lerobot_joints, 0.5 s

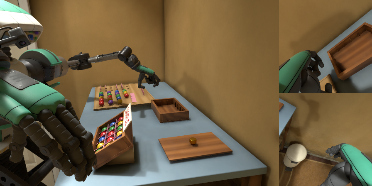R joints 114 82 -75 108 -97 81 -154, 520 -377 216, 0 0 -100, 100 0 0, 96, tips 15 -12 123, 21 106 124, 4 106 125, -13 107 122, -28 104 102. L joints 86 85 -65 113 61 -72 49, 539 415 106, 5 5 -100, -94 -33 -6, 28, tips 16 -17 108, 16 -76 108, 6 -44 75, -10 -40 66, -22 -39 60. Torso joints 170. Base. Camera 701 -593 377, -20 94 -28, 98 19 -5
{"right_j1.pos": 114.4, "right_j2.pos": 81.9, "right_j3.pos": -75.4, "right_j4.pos": 107.6, "right_j5.pos": -96.5, "right_j6.pos": 81.1, "right_j7.pos": -154.2, "right_grip.pos": 100, "right_thumb_x.pos": 15.0, "right_thumb_y.pos": -12.1, "right_thumb_z.pos": 123.1, "right_index_x.pos": 21.1, "right_index_y.pos": 105.7, "right_index_z.pos": 124.2, "right_middle_x.pos": 4.0, "right_middle_y.pos": 106.4, "right_middle_z.pos": 125.3, "right_ring_x.pos": -12.5, "right_ring_y.pos": 106.7, "right_ring_z.pos": 121.6, "right_little_x.pos": -28.1, "right_little_y.pos": 104.4, "right_little_z.pos": 102.2, "left_j1.pos": 86.4, "left_j2.pos": 85.1, "left_j3.pos": -65.4, "left_j4.pos": 113.0, "left_j5.pos": 61.0, "left_j6.pos": -71.8, "left_j7.pos": 49.3, "left_grip.pos": 29, "left_thumb_x.pos": 16.1, "left_thumb_y.pos": -16.9, "left_thumb_z.pos": 107.6, "left_index_x.pos": 16.2, "left_index_y.pos": -75.7, "left_index_z.pos": 107.8, "left_middle_x.pos": 5.8, "left_middle_y.pos": -43.6, "left_middle_z.pos": 74.5, "left_ring_x.pos": -9.7, "left_ring_y.pos": -39.9, "left_ring_z.pos": 66.0, "left_little_x.pos": -21.5, "left_little_y.pos": -39.3, "left_little_z.pos": 59.6, "t1.pos": 170.2, "forward.pos": 0.0, "left.pos": 0.0, "turn_left.pos": 0.0}

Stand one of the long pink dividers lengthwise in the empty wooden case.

{"right_j1.pos": 114.2, "right_j2.pos": 81.9, "right_j3.pos": -75.5, "right_j4.pos": 107.7, "right_j5.pos": -96.6, "right_j6.pos": 80.9, "right_j7.pos": -154.1, "right_grip.pos": 100, "right_thumb_x.pos": 14.9, "right_thumb_y.pos": -12.0, "right_thumb_z.pos": 123.1, "right_index_x.pos": 21.1, "right_index_y.pos": 105.6, "right_index_z.pos": 124.2, "right_middle_x.pos": 3.9, "right_middle_y.pos": 106.3, "right_middle_z.pos": 125.3, "right_ring_x.pos": -12.6, "right_ring_y.pos": 106.7, "right_ring_z.pos": 121.6, "right_little_x.pos": -28.2, "right_little_y.pos": 104.3, "right_little_z.pos": 102.2, "left_j1.pos": 89.2, "left_j2.pos": 104.2, "left_j3.pos": -74.1, "left_j4.pos": 116.3, "left_j5.pos": 71.7, "left_j6.pos": -58.7, "left_j7.pos": 36.9, "left_grip.pos": 24, "left_thumb_x.pos": 15.9, "left_thumb_y.pos": -19.8, "left_thumb_z.pos": 106.4, "left_index_x.pos": 16.2, "left_index_y.pos": -72.5, "left_index_z.pos": 107.2, "left_middle_x.pos": 6.2, "left_middle_y.pos": -43.3, "left_middle_z.pos": 74.4, "left_ring_x.pos": -9.7, "left_ring_y.pos": -40.9, "left_ring_z.pos": 66.0, "left_little_x.pos": -21.4, "left_little_y.pos": -39.3, "left_little_z.pos": 59.7, "t1.pos": 171.3, "forward.pos": 0.0, "left.pos": 0.0, "turn_left.pos": 0.0}
